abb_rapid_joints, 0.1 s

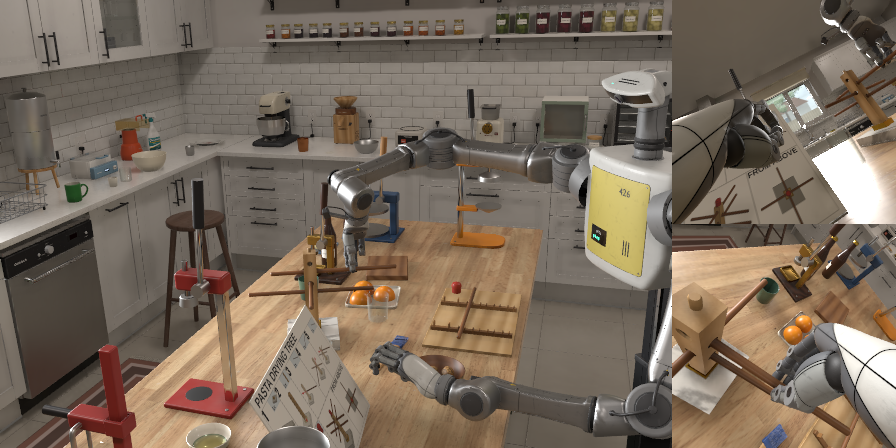R joints 76 68 -81 73 -100 91 -59, 654 -433 224, 3 26 -97, -17 -95 -26, 6, tips 17 42 135, 26 64 136, 7 64 136, -11 43 71. L joints 23 23 -44 87 19 5 19, 690 1 114, 53 -63 -57, -45 36 -81, 0, tips 27 -88 110, 25 -98 118, 5 -91 120, -14 -84 114. Torso joints 913. Base. Camera 1094 1339 942, -21 -93 -31, -97 23 -4
T_ROB_R: MoveAbsJ [75.8,67.6,-80.9,72.6,-100.5,91.0,-58.8], vmax, fine, tool0;
T_ROB_R: g_MoveTo 5.9;
T_ROB_R: Set_thumb [17.1,42.2,134.9];
T_ROB_R: Set_index [26.0,64.3,136.3];
T_ROB_R: Set_middle [7.0,64.2,136.1];
T_ROB_R: Set_ring [-10.7,43.5,71.4];
T_ROB_L: MoveAbsJ [23.3,23.1,-44.4,86.6,19.0,4.9,18.8], vmax, fine, tool0;
T_ROB_L: g_MoveTo 0.0;
T_ROB_L: Set_thumb [26.9,-88.1,109.6];
T_ROB_L: Set_index [25.4,-98.3,117.8];
T_ROB_L: Set_middle [4.8,-91.1,119.6];
T_ROB_L: Set_ring [-14.2,-84.3,113.9];
Set_torso [912.9];
Set_base [0.0,0.0,0.0];

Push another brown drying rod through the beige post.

T_ROB_R: MoveAbsJ [76.8,62.7,-80.8,62.0,-101.4,90.1,-64.1], vmax, fine, tool0;
T_ROB_R: g_MoveTo 0.0;
T_ROB_R: Set_thumb [23.6,72.6,121.3];
T_ROB_R: Set_index [24.3,51.4,131.5];
T_ROB_R: Set_middle [5.7,51.2,130.9];
T_ROB_R: Set_ring [-10.7,43.4,71.9];
T_ROB_L: MoveAbsJ [23.3,23.1,-44.5,86.6,19.0,5.0,18.8], vmax, fine, tool0;
T_ROB_L: Set_thumb [27.9,-90.1,107.6];
T_ROB_L: Set_index [25.2,-94.7,117.2];
T_ROB_L: Set_middle [4.8,-91.1,119.7];
T_ROB_L: Set_ring [-14.4,-84.0,113.4];
